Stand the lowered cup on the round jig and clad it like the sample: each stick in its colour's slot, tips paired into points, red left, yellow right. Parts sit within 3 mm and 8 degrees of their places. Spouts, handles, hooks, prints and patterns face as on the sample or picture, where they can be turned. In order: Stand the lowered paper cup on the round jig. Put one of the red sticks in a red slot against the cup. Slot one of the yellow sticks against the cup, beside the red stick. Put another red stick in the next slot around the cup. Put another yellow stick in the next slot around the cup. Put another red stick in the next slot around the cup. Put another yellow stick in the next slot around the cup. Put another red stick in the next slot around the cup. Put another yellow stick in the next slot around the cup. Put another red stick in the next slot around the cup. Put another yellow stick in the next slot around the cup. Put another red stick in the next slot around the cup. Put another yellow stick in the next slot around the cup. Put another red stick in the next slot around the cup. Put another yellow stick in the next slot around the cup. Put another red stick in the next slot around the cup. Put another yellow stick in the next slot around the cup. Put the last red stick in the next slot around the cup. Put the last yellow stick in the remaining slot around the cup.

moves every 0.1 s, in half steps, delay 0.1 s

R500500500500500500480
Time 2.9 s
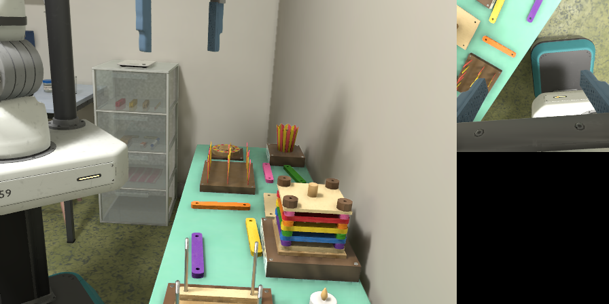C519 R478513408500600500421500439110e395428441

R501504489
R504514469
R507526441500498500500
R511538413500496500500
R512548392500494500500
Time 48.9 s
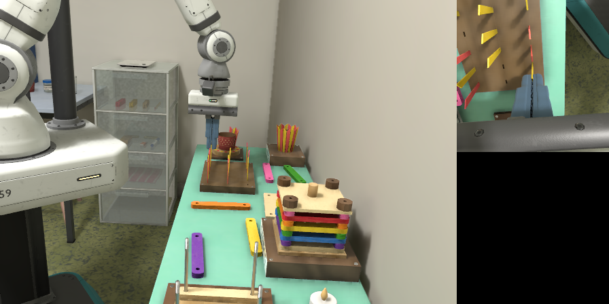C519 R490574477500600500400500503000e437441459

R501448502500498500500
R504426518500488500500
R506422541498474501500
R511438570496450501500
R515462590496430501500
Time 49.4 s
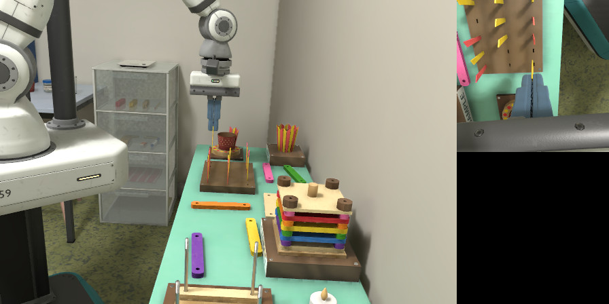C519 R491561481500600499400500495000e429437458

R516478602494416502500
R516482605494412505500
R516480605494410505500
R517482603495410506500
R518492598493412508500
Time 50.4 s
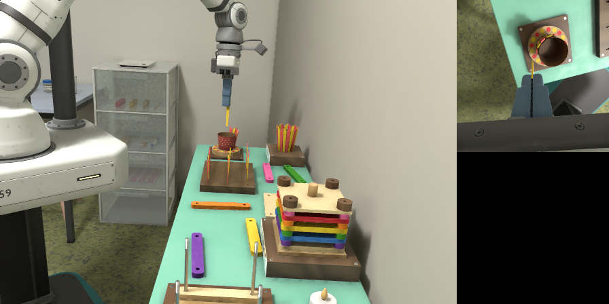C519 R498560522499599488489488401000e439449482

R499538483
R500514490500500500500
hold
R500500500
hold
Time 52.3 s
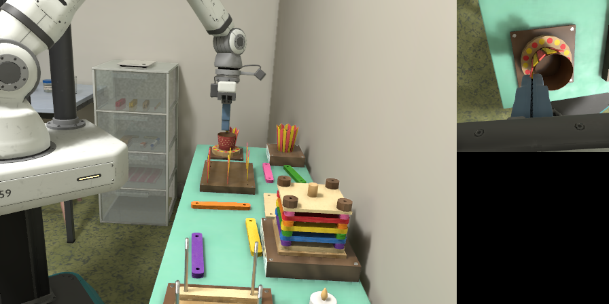C519 R498574518500599487497487401000e443453484

hold
hold
hold
hold
R501484502
R500464503
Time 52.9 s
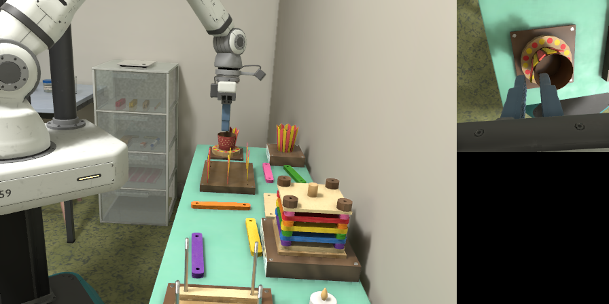C519 R498574518500599487497487401016e443453484

R496460482502514499500
R492476451505536496500
R490492422505560494500
R484498408507578492500
R485500405507588492500
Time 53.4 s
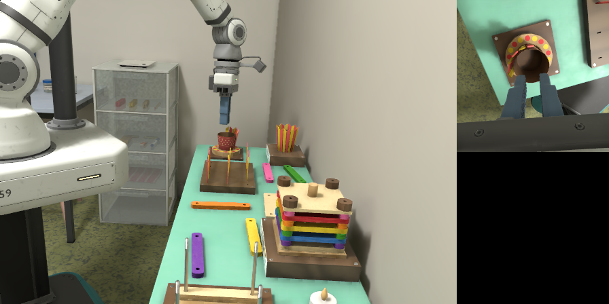C519 R497567510500599490475490404016e439447477

R485500403507592492500
R486498404505592494500
R483498404506590495500
R486500404506590498500
R486502404506588498500
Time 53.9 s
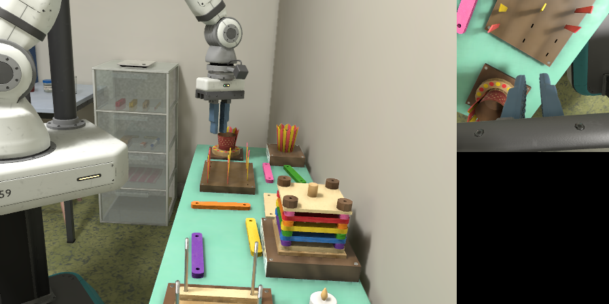C519 R493567486500600496414498450016e435440463

R487504411504572499500
R486508420503550498500
R491522446500528500500
R496538475
R500534497
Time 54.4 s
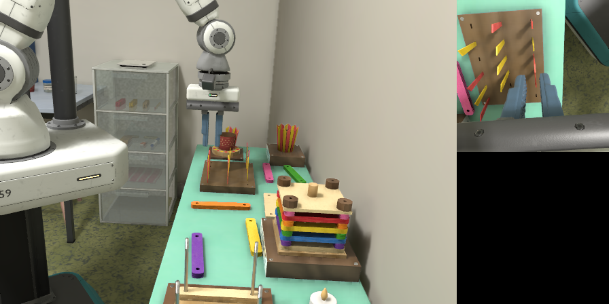C519 R490569465500600500400500502016e433438453

R500518500
R500502500
hold
hold
R500498500502500499485
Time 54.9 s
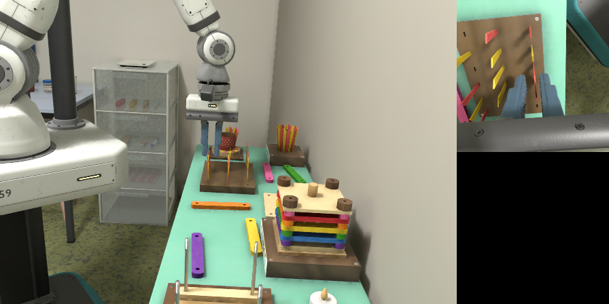C519 R490574465500600500400500503016e437440454

hold
R500500500500500500500
hold
hold
hold
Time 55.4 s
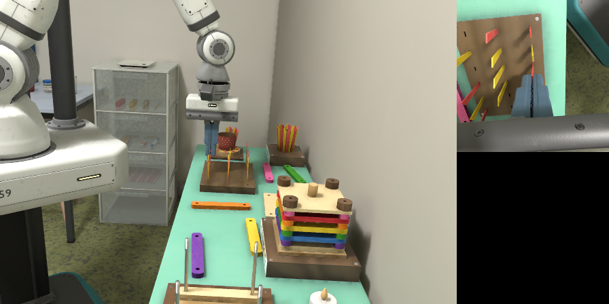C519 R490574465500600500400500503001e437440453

R500492500
R500468500
R500434500500496500500
R500400503499486498500
R500386516499468498500
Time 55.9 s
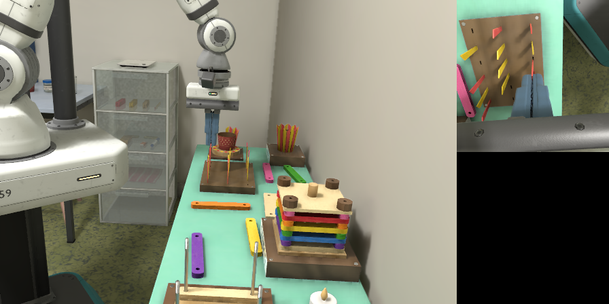C519 R490565465500600500400500501000e432437452

R498396550497444500500
R500422584496424501500
R502462613493410501500
R503494624491406502500
R503510630492406503500
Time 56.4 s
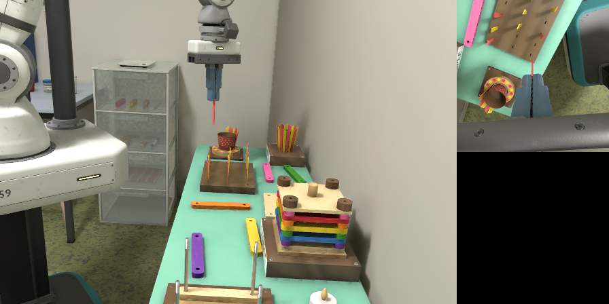C519 R490546483502600496416499446000e419432454

R504512632494408505500
R503510630494408505500
R506516628494408505500
R510524619493406508500
R513542594493412508500
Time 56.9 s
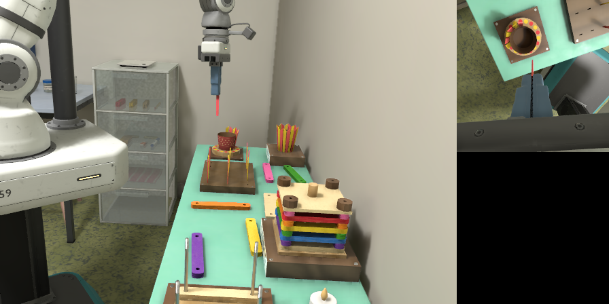C519 R491549515503600491482491402000e427439471

R518574542495426506500
R519592492497446505500
R519586465497470502500
R513560467500488500500
R505530481
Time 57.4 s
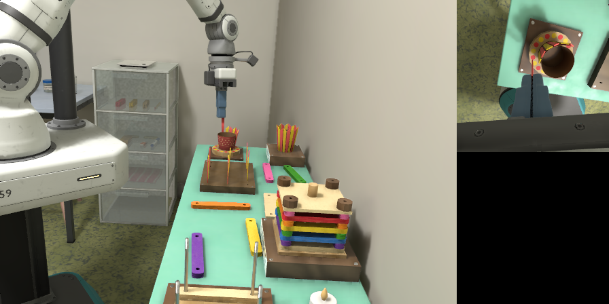C519 R495567520504599488531487406000e437448482

hold
R502500499
hold
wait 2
R500504497
R501508494
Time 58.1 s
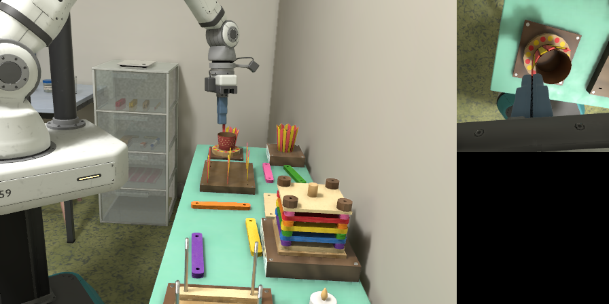C519 R496569518504599488531488406000e439449482

R501514494
R500516497
R500518497
R500518497
R500512497
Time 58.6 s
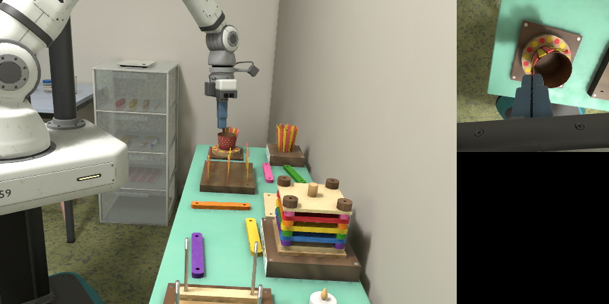C519 R496573517504599488531488406000e440451483

R502504499
hold
hold
R500500500
hold
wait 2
